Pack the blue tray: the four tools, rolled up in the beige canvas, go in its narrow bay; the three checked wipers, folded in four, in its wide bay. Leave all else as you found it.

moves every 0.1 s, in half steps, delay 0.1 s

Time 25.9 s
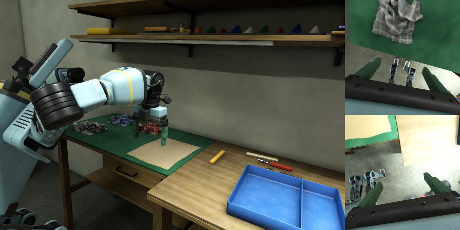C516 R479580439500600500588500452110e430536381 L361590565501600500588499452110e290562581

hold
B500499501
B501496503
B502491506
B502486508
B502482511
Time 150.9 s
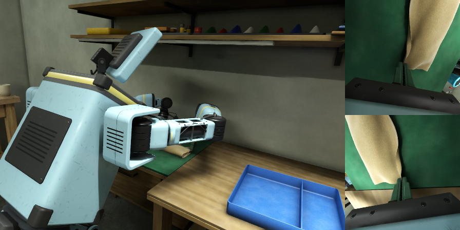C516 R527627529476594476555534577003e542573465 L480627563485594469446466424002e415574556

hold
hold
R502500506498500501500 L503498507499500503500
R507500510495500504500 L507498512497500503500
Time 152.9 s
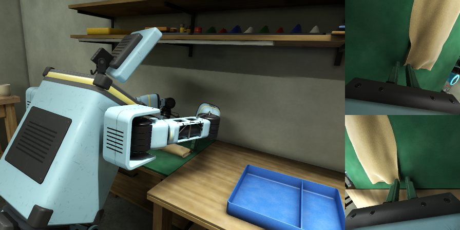C516 R530626533474592472554538575018e537572472 L483626567482593467446462424018e425572548

R506496508508500494500e508488492 L507496510507500495500
R512492519515500489508e509482492 L512492519513500490505
R514480522521500487500 L510480524518500486500
R511470521523500484521 L506470526522500484510e450474541
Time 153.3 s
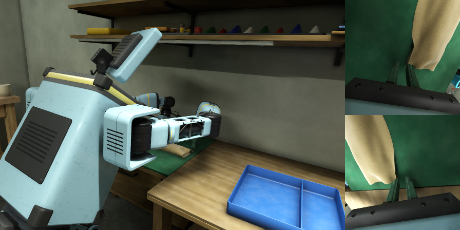C516 R532624537480596481556527578026e539569469 L485624571488596475444473422023e421571552

R503458512523500484500 L496458517523500484500
R490452502521500487515 L483452505522500484503
R474458494515500489500 L466456497514500487500
R457472490507500491515 L455468491506502493500
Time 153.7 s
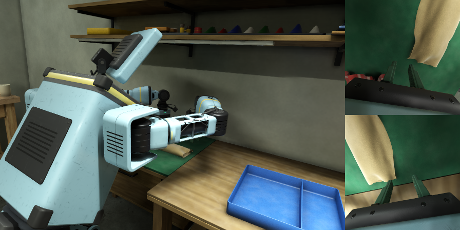C516 R530615537491600496558508581054e544564463 L481614572499600490442492419032e406565562

R448482489504500494500 L450476489503500497500
R444490487503498497513e501484497 L447482488504500498504
R444490485501500497500e499484498 L446484486504500498500
R444490485500500496512 L446484486
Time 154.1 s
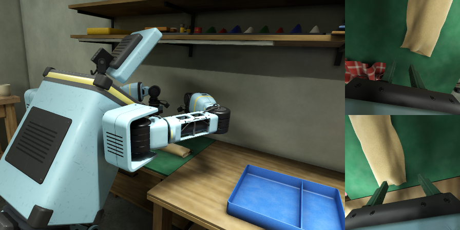C516 R518611534495600499558504581080e544561462 L469609570502600494442496419036e392562568

R443492487500500496500 L449484487502500499500
R447492488501500497508 L451486488504500498503
R454492489501500497500 L456486488
R461494490501500497505 L463488490501502497500
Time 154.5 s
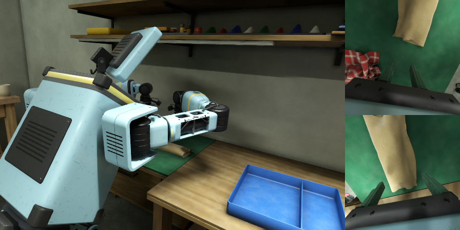C516 R506610531499600500558501581101e543560463 L458606567503600496442499418039e380561570

R471494493501500497500 L474492494
R478496494 L481494495500500500500
L490496496
hold
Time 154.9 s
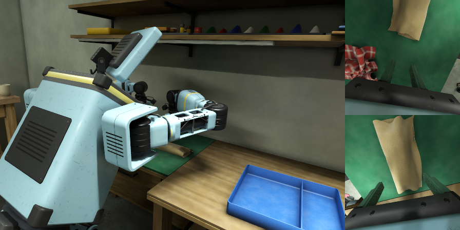C516 R501609530500600500558500581106e542560465 L454605566504600497442500419039e375561571

R500500500 L500500500
hold
R498500501
R492510508500498500500
R486520513
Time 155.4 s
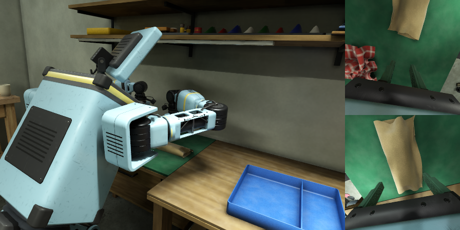C516 R501609531500600500558500582106e542560465 L454605566504600497442500419039e375561571

R482526514500498500500
R482526514500498500503
R486528513
R491530508500498500500
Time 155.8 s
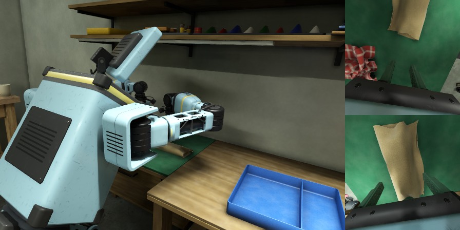C516 R497615534500600500557500582109e539563469 L454605566504600497442500419039e375561571

R495534504e495510509
R498534501
R500534500502500499500
R500534500
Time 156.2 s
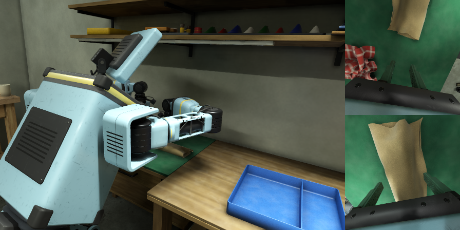C516 R496623534500600500556500583109e539566470 L454605566504600497442500419039e375562571

R500530500
R500524500
R500514500
hold
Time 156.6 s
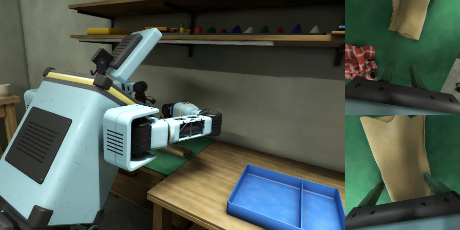C516 R496628534500600500556500583109e539569470 L454605566504600497442500419039e375562571

hold
hold
R500500500500500500492
hold
hold
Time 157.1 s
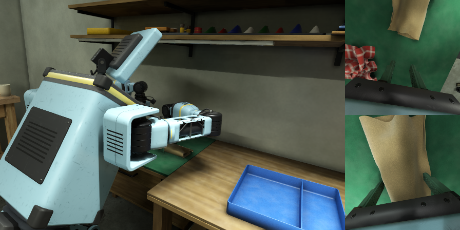C516 R496628534500600501556500583101e539569470 L454605566504600497442500419039e375562571

hold
R499500498500500500492
hold
hold
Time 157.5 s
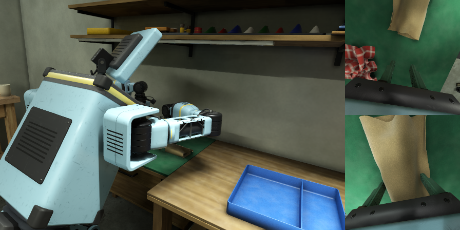C516 R496628534500600501556499583093e539569470 L454605566504600497442500419039e375562571

hold
R500500500500500500493
hold
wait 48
R499500498500500500492
